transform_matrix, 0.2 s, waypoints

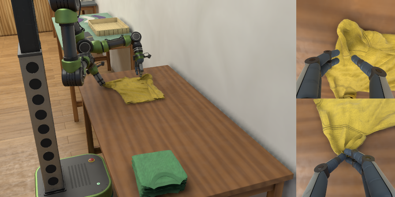R 279 147 33, 44 0 -90, 0 -100 0, 0, tips 0 -7 146, 12 5 148, -12 5 148. L 540 155 54, 0 0 -100, -1 -100 0, 28, tips 0 23 145, 12 -23 146, -12 -23 146. Base. Camera -51 -1871 876, 27 86 -43, 95 -31 -3
right matrix: 0.899 -0.004 0.439 0.279 -0.005 -1.000 0.001 0.147 0.439 -0.003 -0.899 0.033; gripper: 0.000; thumb: 0.000 -0.007 0.146; index: 0.012 0.005 0.148; middle: -0.012 0.005 0.148
left matrix: 1.000 -0.008 -0.001 0.540 -0.008 -1.000 0.000 0.155 -0.001 0.000 -1.000 0.054; gripper: 0.028; thumb: 0.000 0.023 0.145; index: 0.012 -0.023 0.146; middle: -0.012 -0.023 0.146
base: 0.000 0.000 0.000

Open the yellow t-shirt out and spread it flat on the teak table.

right matrix: 0.901 -0.006 0.435 0.279 -0.008 -1.000 0.004 0.148 0.435 -0.007 -0.901 0.034; thumb: 0.000 0.008 0.139; index: 0.012 -0.008 0.142; middle: -0.012 -0.008 0.142
left matrix: 1.000 -0.009 0.006 0.537 -0.009 -1.000 -0.005 0.156 0.006 0.005 -1.000 0.034; gripper: 0.019; thumb: 0.000 0.020 0.144; index: 0.012 -0.021 0.146; middle: -0.012 -0.022 0.146
